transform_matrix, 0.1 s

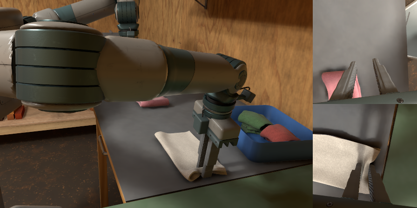R 680 -214 817, -5 15 -99, 31 -94 -16, 17. L 472 155 913, 7 2 -100, -95 -32 -7, 38. Base. Camera 544 -786 1203, 2 94 -35, 100 -1 3
right matrix: 0.949 0.311 -0.045 0.680 0.314 -0.938 0.149 -0.214 0.004 -0.155 -0.988 0.817; gripper: 0.017
left matrix: 0.316 -0.946 0.069 0.472 -0.949 -0.315 0.023 0.155 0.000 -0.073 -0.997 0.913; gripper: 0.038
base: 0.000 0.000 0.000

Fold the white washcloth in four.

right matrix: 0.949 0.311 -0.051 0.679 0.315 -0.936 0.155 -0.211 0.001 -0.163 -0.987 0.817; gripper: 0.012
left matrix: 0.316 -0.946 0.069 0.473 -0.949 -0.315 0.023 0.155 0.000 -0.073 -0.997 0.913
